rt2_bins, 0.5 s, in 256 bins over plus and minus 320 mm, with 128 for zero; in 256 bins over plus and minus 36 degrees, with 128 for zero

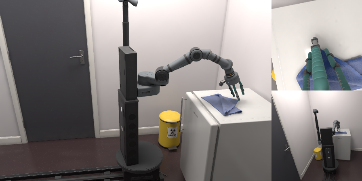R 706 -329 893, 46 -6 -88, 34 -91 24, 64. Base. Camera -541 -1755 1678, 26 88 -39, 96 -28 -1

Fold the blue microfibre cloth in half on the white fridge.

0 127 128 120 129 128 129 172 128 128 128
